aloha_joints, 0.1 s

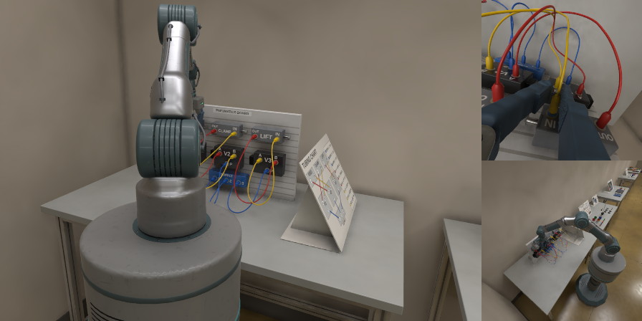R joints -32 45 73 -3 56 30, 621 362 248, 11 1 -99, -7 100 0, 18. Torso joints 254. Base. Camera -542 -455 593, 85 43 -31, 46 -89 3
[-0.567, 0.790, 1.267, -0.058, 0.986, 0.527, 0.20, 0.254, 0.000, 0.000, 0.000]

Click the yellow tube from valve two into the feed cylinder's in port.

[-0.570, 0.788, 1.274, -0.064, 0.977, 0.532, 0.20, 0.254, 0.000, 0.000, 0.000]
